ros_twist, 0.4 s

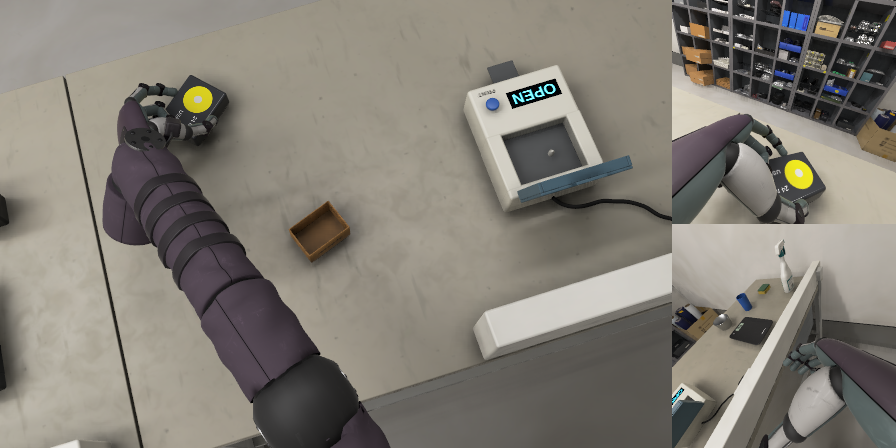R 534 14 240, 19 73 -66, 78 -52 -35, 114, tips 15 -24 137, 21 109 141, 4 109 141, -13 110 136, -28 111 118. L 515 884 38, 73 -12 -67, -16 -99 -1, 42, tips 15 -1 140, 15 -79 140, 7 -38 65, -10 -37 57, -23 -36 52. Camera 201 411 1009, 25 19 -95, 47 -88 -5

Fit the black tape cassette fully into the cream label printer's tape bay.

right_twist: {linear: {x: 0.000, y: 0.000, z: 0.000}, angular: {x: 0.00, y: 0.00, z: 0.00}}
right_gripper: {position: 0.114}
right_thumb: {thumb_x: 0.000, thumb_y: 0.000, thumb_z: 0.000}
right_index: {index_x: 0.000, index_y: 0.000, index_z: 0.000}
right_middle: {middle_x: 0.000, middle_y: 0.000, middle_z: 0.000}
right_ring: {ring_x: 0.000, ring_y: 0.000, ring_z: 0.000}
right_little: {little_x: 0.000, little_y: 0.000, little_z: 0.000}
left_twist: {linear: {x: 0.043, y: -0.118, z: 0.115}, angular: {x: 0.00, y: 0.00, z: -0.25}}
left_gripper: {position: 0.027}
left_thumb: {thumb_x: 0.000, thumb_y: 0.000, thumb_z: 0.000}
left_index: {index_x: 0.000, index_y: 0.000, index_z: 0.000}
left_middle: {middle_x: 0.000, middle_y: 0.000, middle_z: 0.000}
left_ring: {ring_x: 0.000, ring_y: 0.000, ring_z: 0.000}
left_little: {little_x: 0.000, little_y: 0.000, little_z: 0.000}
